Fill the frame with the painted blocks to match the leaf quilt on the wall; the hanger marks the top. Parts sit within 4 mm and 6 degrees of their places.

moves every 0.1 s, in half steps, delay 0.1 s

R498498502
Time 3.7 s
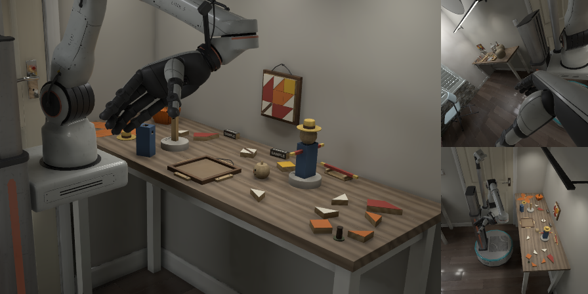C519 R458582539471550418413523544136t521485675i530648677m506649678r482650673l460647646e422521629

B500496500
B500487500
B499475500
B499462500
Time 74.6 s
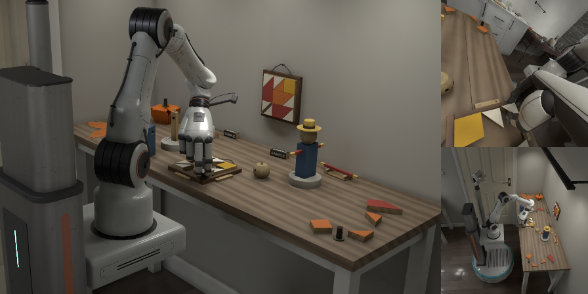C519 R487668688500600500497500400021t521545676i534586678m508588677r485561579l469560572e453552638

R502500492
R502498494500498500500
R500498496
hold
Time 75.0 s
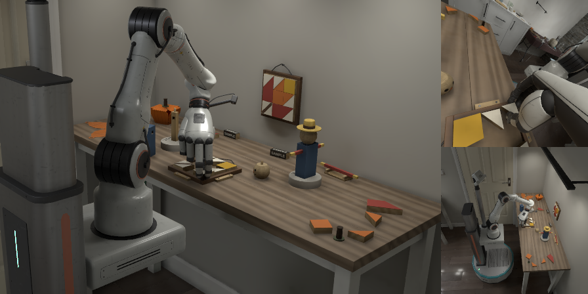C519 R487668687500600500499500400020t521545676i534586678m508588677r485561579l469560572e453552637

R500498498
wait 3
R502498496
hold
hold
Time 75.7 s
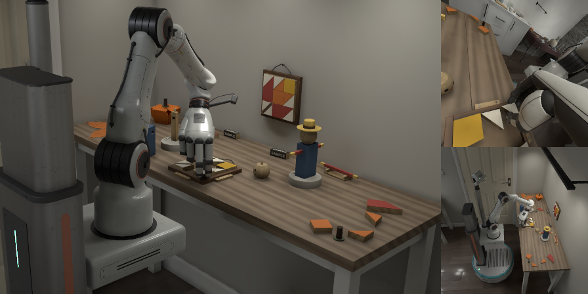C519 R487668687500600500499500400020t521545676i534586678m508588677r485561579l469560572e453552637

hold
R498500500500498500500
Rt500506499i498495499
Rt500502500i499498500m500499500
R500498498t500499500i500501500m500501500
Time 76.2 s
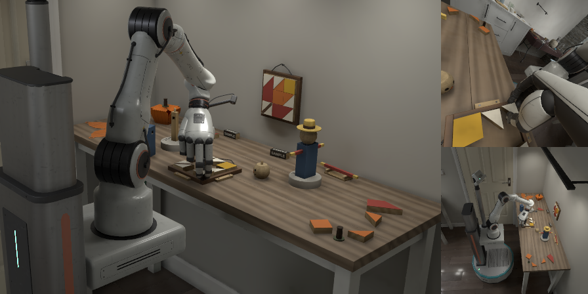C519 R487668687500600500500500400021t521545676i534586678m508588677r485561579l469560572e452552638

Ri501502500m500502500
Rt500499500i500502500m500502500
Rt500498500i500503500m500503500
Rt500497500m500503500
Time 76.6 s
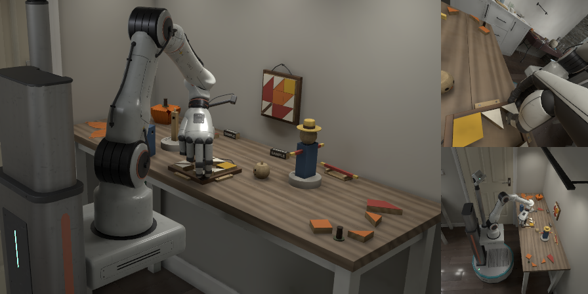C519 R487668688500600500500500400025t521543676i534588678m508590677r485561579l469560572e452552638

Rm500502500
Ri500504500r500498506l501498505
Rm500501500r501498505l500498504
R500494498r501497510l500497508
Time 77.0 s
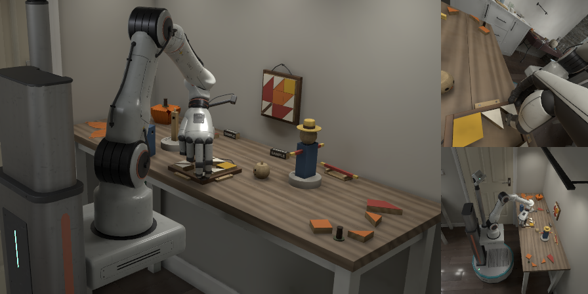C519 R487668688500600500500500400030t521540676i534592678m508592677r486560582l469558574e452552638

R500474498i499501500r501499506l500499503
R504450496502498500500r499500505l502497505
R519428489504486498500r499500503l502498504
R539416482506474494500t500496501i500503500m501503501r499500503l501499505
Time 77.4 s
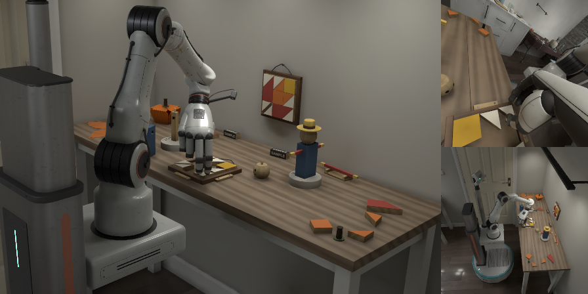C519 R488661687500600501502501400032t521540676i533593678m508593678r486558590l470555580e451549632

R559422475508460492500t500490501i500509500m501509501l500500502
R576432468507450490500t501485500i500514500m500514500r500499502l500501502
R586444463505444486500
R588456463501442484500
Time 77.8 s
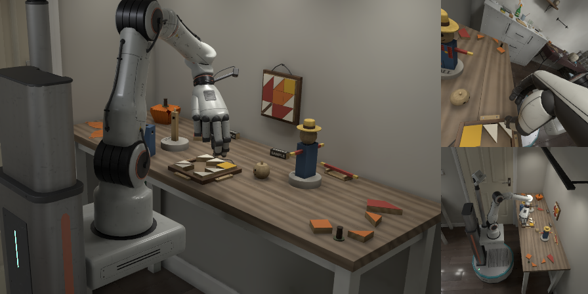C519 R502645682505600508534506406054t521529677i533604678m509604678r486557593l470555584e445543615

R590466465497440484500t500498500m500502500
R592472465497440484500
R590476465495442484500
R590480463493440482500
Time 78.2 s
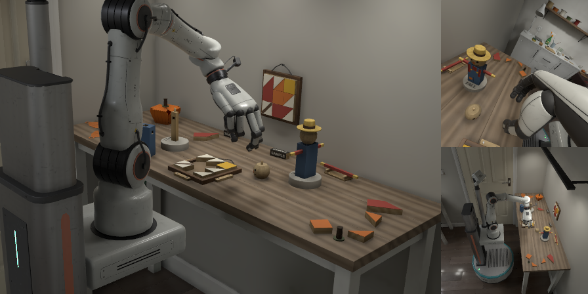C519 R522638675510599511572501430062t521525676i533608678m509608678r486557594l470555585e440542601

R592486463491440482500
R590488465491442484500
R588492467491442486500
R588496467489444487500
